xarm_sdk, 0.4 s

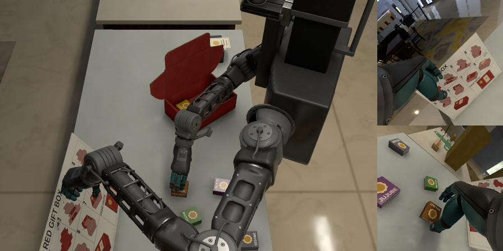R 308 133 75, 11 1 -99, -25 97 -1, 73, tips 15 3 125, 21 90 126, 4 91 125, -13 91 122. L 467 442 343, -7 -1 -100, -99 -11 7, 35, tips 15 -22 124, 21 -71 125, 4 -72 125, -12 -73 122. Base. Camera -41 928 1416, 24 -59 -77, -92 -39 1
right.set_servo_cartesian([308.4, 133.2, 75.2, -179.2, 6.4, -165.4])
right.set_gripper_position(644)
right.move_thumb(15.1, 3.0, 124.6)
right.move_index(20.5, 90.5, 125.8)
right.move_middle(4.4, 91.1, 125.4)
right.move_ring(-12.7, 91.4, 122.0)
left.set_servo_cartesian([467.3, 442.2, 342.6, 175.7, 0.0, -83.7])
left.set_gripper_position(309)
left.move_thumb(14.7, -21.6, 124.0)
left.move_index(20.9, -71.5, 125.5)
left.move_middle(3.9, -71.5, 125.2)
left.move_ring(-12.2, -72.7, 121.7)
base.move(0.0, 0.0, 0.0)

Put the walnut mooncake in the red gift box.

right.set_servo_cartesian([298.6, 147.1, 35.7, -179.4, 6.2, -162.0])
right.set_gripper_position(643)
right.move_thumb(15.1, 3.3, 124.6)
right.move_index(20.5, 90.7, 125.8)
right.move_middle(4.4, 90.9, 125.4)
right.move_ring(-12.6, 91.6, 122.0)
left.set_servo_cartesian([467.1, 442.9, 342.7, 175.7, 0.0, -83.7])
left.set_gripper_position(308)
left.move_thumb(14.7, -21.7, 124.0)
left.move_index(20.9, -72.2, 125.4)
